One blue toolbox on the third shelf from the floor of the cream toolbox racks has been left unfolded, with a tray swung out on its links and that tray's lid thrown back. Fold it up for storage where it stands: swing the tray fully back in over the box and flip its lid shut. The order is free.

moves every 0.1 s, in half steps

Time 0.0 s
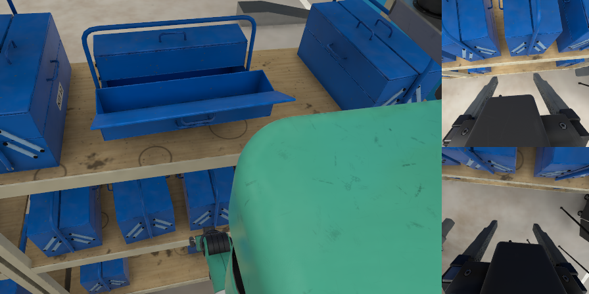C550 R549737368500600500598500521080e579633338 L503736358490588547598500521080e521657275

L500500500500500500460
L496484500504506508460
L492458500509514518460
L488432500513520527460
L486418501517524531500
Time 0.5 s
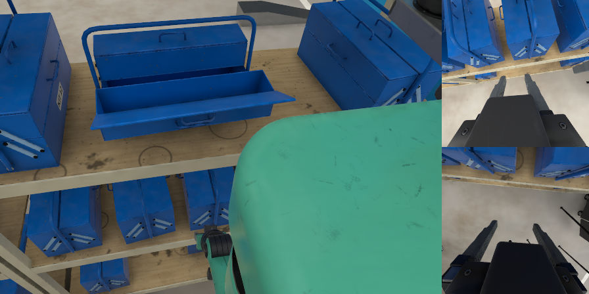C550 R549737368500600500598500521080e579633338 L502729358485584552599509514034e522657271

L484414503519524535500
L482412501519524535500
L482410501519524535500
L484406501519524535500
L484406501520524537500
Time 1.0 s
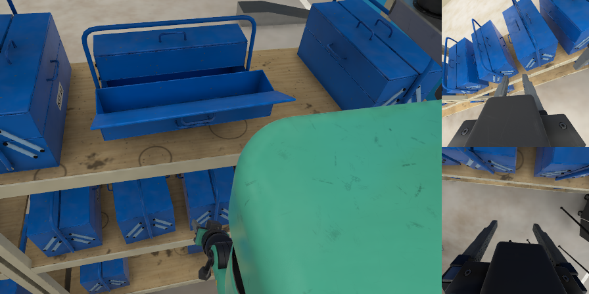C550 R549737368500600500598500521080e579633338 L499710358476571566594533499030e524655260

L486406501520522537500
L486408501520522537500
L488406500518522537500
L490406500518520537500
L492406500518520537500
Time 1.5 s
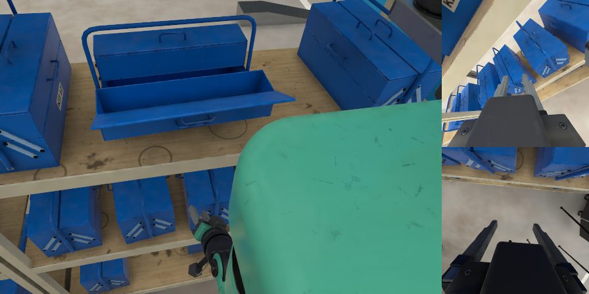C550 R549737368500600500598500521080e579633338 L496690358470555578581558491030e526653251

L494408500518520539500
L496408500518520539500
L496408500518518539500
L498408500518516539500
L500408500518516541500
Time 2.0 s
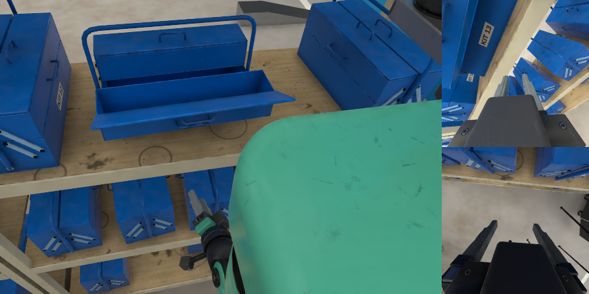C550 R549737368500600500598500521080e579633338 L495671358469536588560579489030e528650245

L502408500518514541500
L502406500518514541500
L502406500518512541500
L504406500518512541500
L506406498518510541500
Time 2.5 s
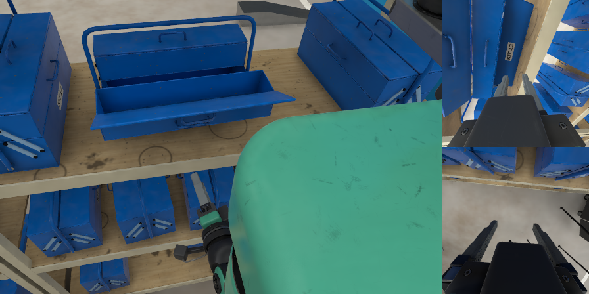C550 R549737368500600500598500521080e579633338 L496651358470515594532595495030e530648241

L508410498518508539500
L508418498517506535500
L506440498513504525500
L504464500509504516500
hold
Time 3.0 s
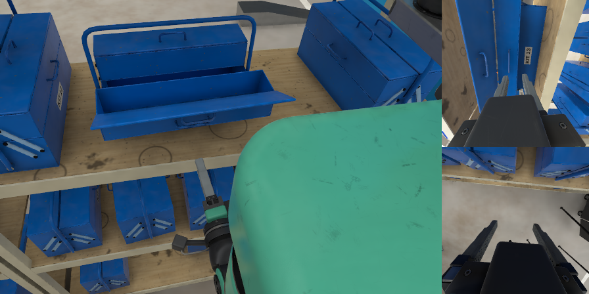C550 R549737368500600500598500521080e579633337 L497637358472500596512599503030e531647240

hold
L500500500500500500500
L500500500
hold
hold
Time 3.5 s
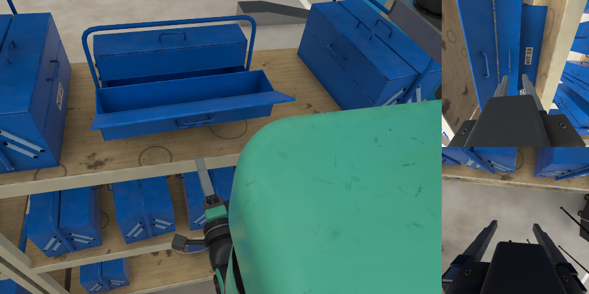C550 R549737368500600500598500521080e579633337 L497637358472500596512599503030e531647240

L500498506
L497488536498502508500
L495478572497504516500
L490474600495506520500
L486478609495506516500
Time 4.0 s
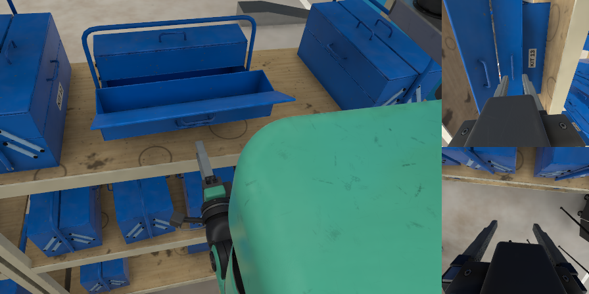C550 R549737368500600500598500521080e579633337 L496634370474500597503600501030e528653251

L484486599496504510500
L483492585
L487498563
L490500542500500500477
L495500524
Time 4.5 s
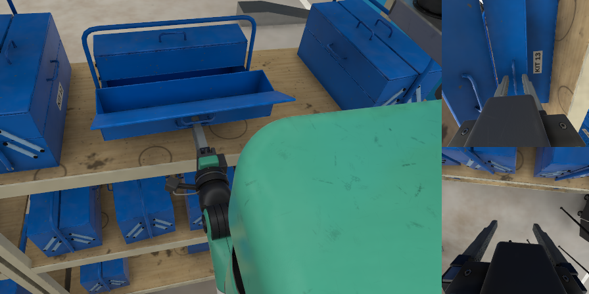C550 R549737368500600500598500521080e579633337 L493633385475500597500600500022e523657270

hold
hold
L500504502498500500497
hold
hold
L500504502500500500507
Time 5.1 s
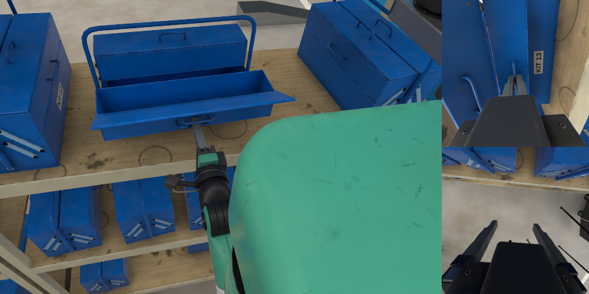C550 R549737368500600500598500521080e579633337 L493632385475500597500600500006e522657271

hold
hold
hold
L495492516
L491482534
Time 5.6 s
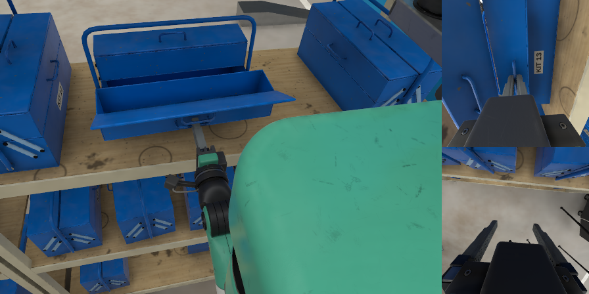C550 R549737368500600500598500521080e579633337 L493632386475500597500600500006e522657272

L486474555
L483472567
L481482571
L481490571
L481500571
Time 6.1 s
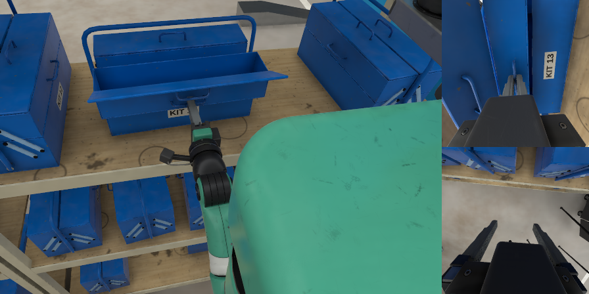C550 R549737368500600500598500521080e579633337 L489627400475499597500600501006e519657286

L481508569
L483518567
L482522561498498498500
L486524549
L491520534500498500518
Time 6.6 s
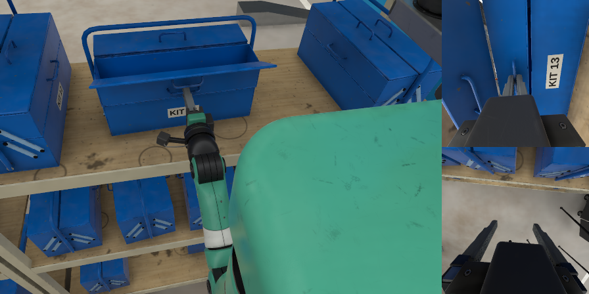C550 R549737369500600500598500521080e579633337 L485631413475500597500600500006e516654298

L495512518500500500500
L496504508
hold
hold
hold
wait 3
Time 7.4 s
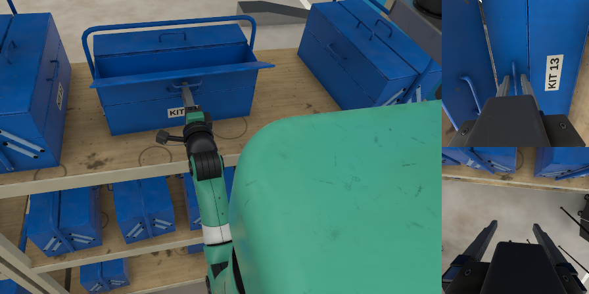C550 R549737368500600500598500521080e579633337 L485632415475500597500600500024e515653300

L511496468506500502500
L521490433514500503500
L528478405520500505500
L526464405524500507500
L519440431530500509500
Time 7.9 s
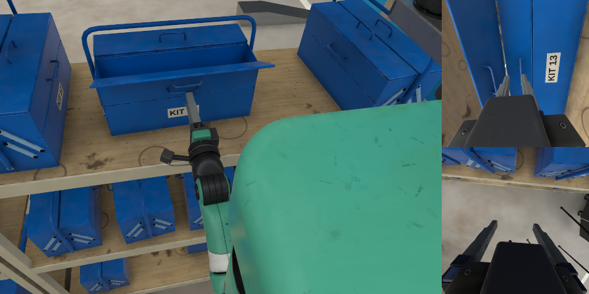C550 R549737368500600500598500521080e579633338 L489628400475489596497599511024e518656287

L511426464534500511500
L500432502532500509500
L493450526524500507500
L491470532514500503500
L493484524508500502483
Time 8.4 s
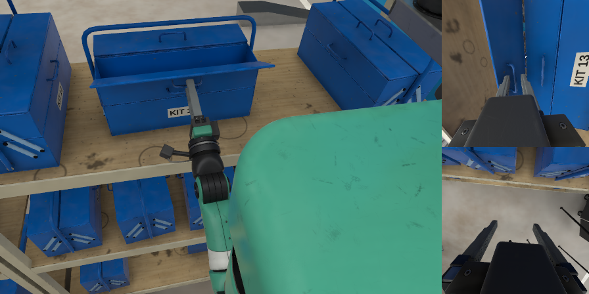C550 R549737368500600500598500521080e579633337 L489617402476470592492595529024e518656288

L495492514
L496498508
hold
hold
hold
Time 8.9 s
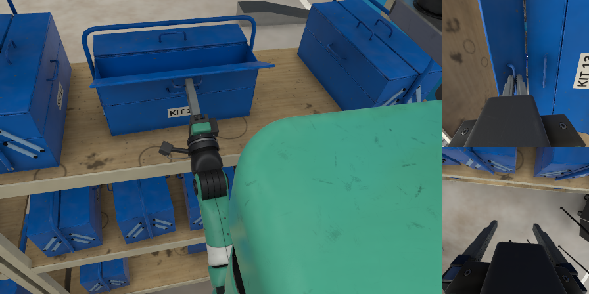C550 R549737368500600500598500521080e579633337 L488616403476469592492595530006e518656290

L500500502500500500497
hold
hold
L498480508494500498507
L497462514490500496500
L493444526486500497500
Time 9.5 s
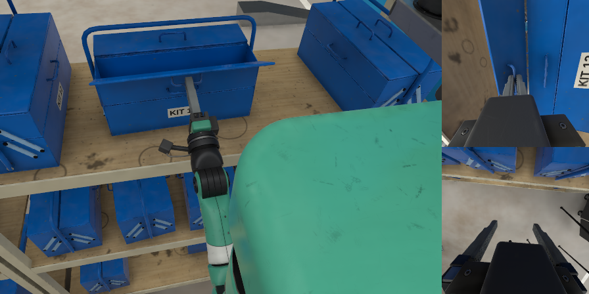C550 R549737368500600500598500521080e579633337 L488614403476472593493596527006e517656292

L489444536484500495500
L488450547482500495500
L486458555482500495500
L484468561482500495500
L483478565480500495500
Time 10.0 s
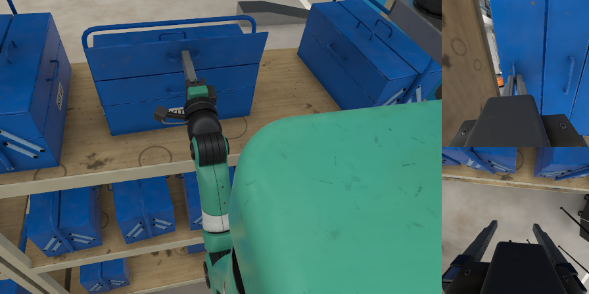C550 R549737368500600500598500521080e579633337 L486604413475485596496599514006e513650307

L481492569480500495500
L481504569480500495500
L481520567480500495500
L483532563480500495500
L484546557480500493500
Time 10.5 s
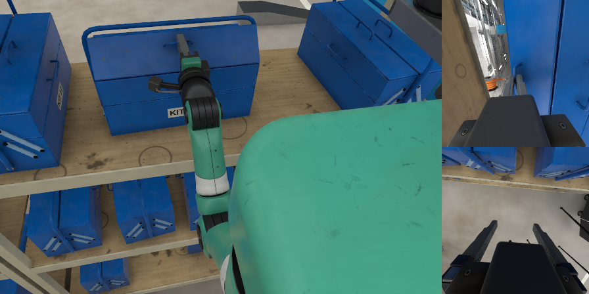C550 R549737369500600500598500521080e579633337 L482604428475500597500600500006e509641322

L486552549482500495500
L489550534484500495500
L493542520486500497511
L496526508
L498514502
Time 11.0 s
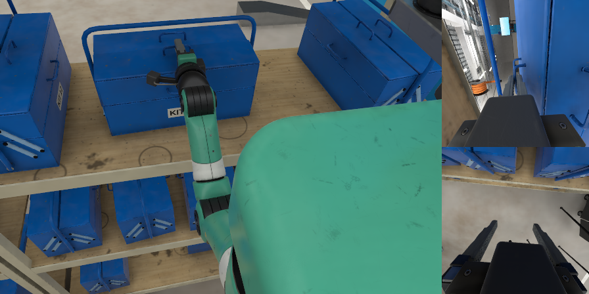C550 R549737369500600500598500521080e579633337 L480613436475511596503599489007e508638326

hold
hold
hold
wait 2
L509492466502500500500
L519486429506500502500
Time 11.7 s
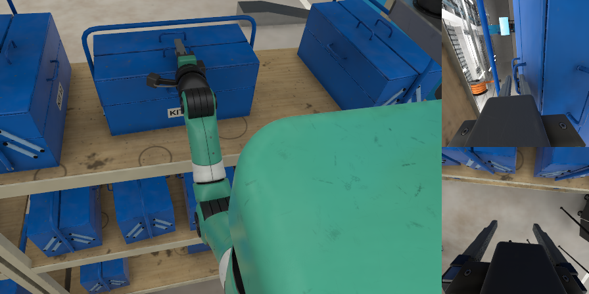C550 R549737369500600500598500521080e579633337 L480613433475511596503599489017e508638325

L528482395512500504500
L531482381516500505500
L533484373522500505500
L533490369526500507500
L533496369530500507500
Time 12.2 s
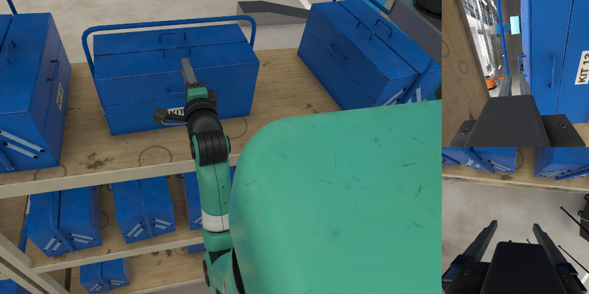C550 R549737368500600500598500521080e579633338 L487610407475497597499600503017e513651306

L533500371534500509500
L531504383532500509500
L526506399530500509500
L517506435
L509502468512500504500
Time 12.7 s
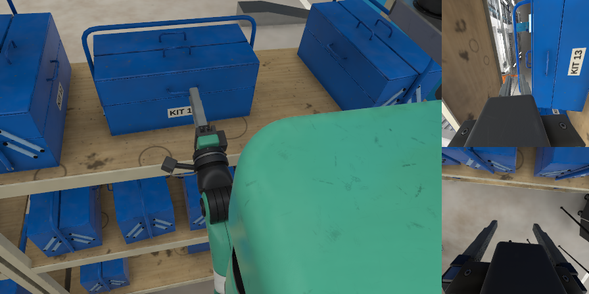C550 R549737368500600500598500521080e579633338 L492611386475477594494597522017e521657279

hold
L500500498
hold
hold
hold
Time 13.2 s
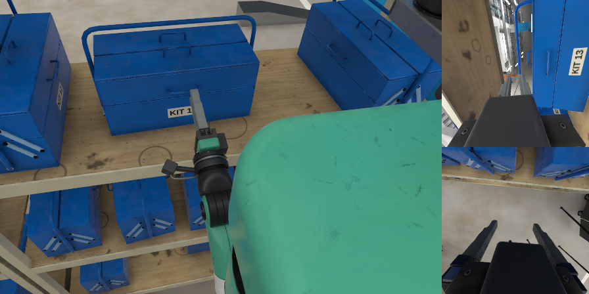C550 R549737368500600500598500521080e579633337 L492611386475476594494597524017e521657277

hold
hold
hold
hold
hold
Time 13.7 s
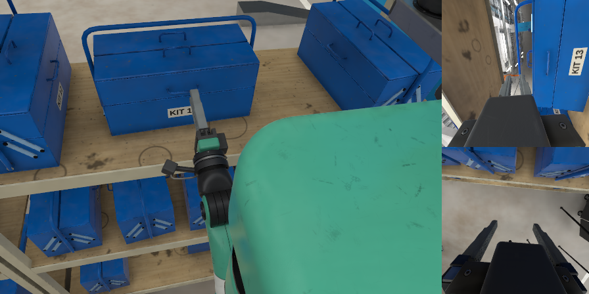C550 R549737368500600500598500521080e579633337 L492611386475476594494597524017e521657277

done
